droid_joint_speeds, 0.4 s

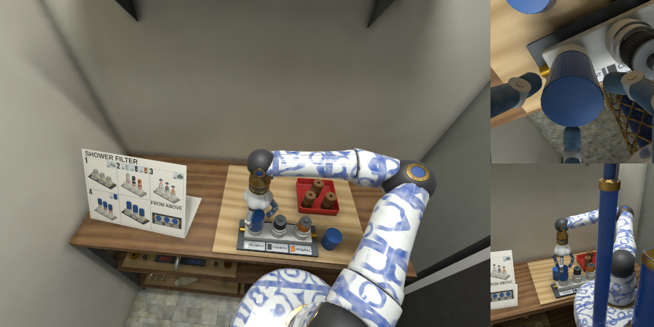R joints 38 74 92 124 -75 82 -130, 395 148 165, -1 1 -100, -82 -57 1, 63, tips 0 -39 147, 35 20 147, -34 20 147. Torso joints 555. Base. Head 5 47. Camera 20 157 819, 68 5 -73, 8 -100 0

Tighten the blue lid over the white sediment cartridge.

[0.00, 0.06, 0.00, 0.01, -0.06, 0.02, -0.35, 0.72, 0.000, 0.006, 0.000, -0.007, -0.003, 0.000, 0.012, -0.007, 0.000, 0.004, 0.000, 0.000, 0.000, 0.00, 0.00]
